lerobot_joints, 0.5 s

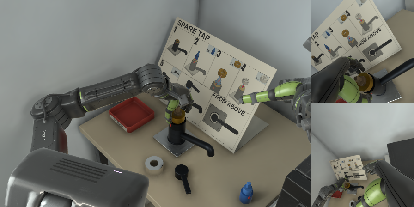R joints 104 13 -40 82 -98 91 -86, 456 65 492, -17 82 -55, 97 5 -22, 96, tips 15 -12 123, 21 106 124, 4 106 125, -13 107 122, -28 104 102. L joints 58 71 -43 104 59 -81 40, 507 413 123, -1 1 -100, -97 -25 1, 60, tips 15 -9 124, 24 -85 125, 6 -85 125, -10 -40 66, -21 -39 59. Torso joints 322. Base. Camera -17 -296 983, 39 62 -68, 84 -54 -1
{"right_j1.pos": 104.5, "right_j2.pos": 12.9, "right_j3.pos": -40.1, "right_j4.pos": 81.6, "right_j5.pos": -97.9, "right_j6.pos": 90.6, "right_j7.pos": -86.1, "right_grip.pos": 100, "right_thumb_x.pos": 14.9, "right_thumb_y.pos": -12.0, "right_thumb_z.pos": 123.1, "right_index_x.pos": 21.1, "right_index_y.pos": 105.6, "right_index_z.pos": 124.2, "right_middle_x.pos": 3.9, "right_middle_y.pos": 106.3, "right_middle_z.pos": 125.3, "right_ring_x.pos": -12.5, "right_ring_y.pos": 106.7, "right_ring_z.pos": 121.6, "right_little_x.pos": -28.2, "right_little_y.pos": 104.4, "right_little_z.pos": 102.2, "left_j1.pos": 57.9, "left_j2.pos": 70.5, "left_j3.pos": -42.8, "left_j4.pos": 104.3, "left_j5.pos": 59.4, "left_j6.pos": -81.1, "left_j7.pos": 40.3, "left_grip.pos": 63, "left_thumb_x.pos": 14.7, "left_thumb_y.pos": -9.4, "left_thumb_z.pos": 124.0, "left_index_x.pos": 23.8, "left_index_y.pos": -84.5, "left_index_z.pos": 125.2, "left_middle_x.pos": 6.2, "left_middle_y.pos": -85.1, "left_middle_z.pos": 125.1, "left_ring_x.pos": -9.9, "left_ring_y.pos": -40.5, "left_ring_z.pos": 65.9, "left_little_x.pos": -21.1, "left_little_y.pos": -39.3, "left_little_z.pos": 59.4, "t1.pos": 322.2, "forward.pos": 0.0, "left.pos": 0.0, "turn_left.pos": 0.0}

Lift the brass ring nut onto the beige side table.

{"right_j1.pos": 104.2, "right_j2.pos": 13.1, "right_j3.pos": -40.1, "right_j4.pos": 81.9, "right_j5.pos": -97.9, "right_j6.pos": 90.5, "right_j7.pos": -86.2, "right_grip.pos": 100, "right_thumb_x.pos": 14.9, "right_thumb_y.pos": -12.0, "right_thumb_z.pos": 123.1, "right_index_x.pos": 21.1, "right_index_y.pos": 105.6, "right_index_z.pos": 124.3, "right_middle_x.pos": 3.9, "right_middle_y.pos": 106.3, "right_middle_z.pos": 125.3, "right_ring_x.pos": -12.6, "right_ring_y.pos": 106.7, "right_ring_z.pos": 121.6, "right_little_x.pos": -28.2, "right_little_y.pos": 104.3, "right_little_z.pos": 102.2, "left_j1.pos": 59.6, "left_j2.pos": 67.8, "left_j3.pos": -39.9, "left_j4.pos": 82.5, "left_j5.pos": 95.7, "left_j6.pos": -78.9, "left_j7.pos": -33.1, "left_grip.pos": 64, "left_thumb_x.pos": 15.4, "left_thumb_y.pos": -8.7, "left_thumb_z.pos": 124.2, "left_index_x.pos": 23.5, "left_index_y.pos": -85.7, "left_index_z.pos": 125.2, "left_middle_x.pos": 6.2, "left_middle_y.pos": -86.1, "left_middle_z.pos": 125.1, "left_ring_x.pos": -9.9, "left_ring_y.pos": -40.2, "left_ring_z.pos": 66.8, "left_little_x.pos": -20.8, "left_little_y.pos": -39.3, "left_little_z.pos": 59.4, "t1.pos": 323.7, "forward.pos": -0.2, "left.pos": 0.0, "turn_left.pos": 0.0}
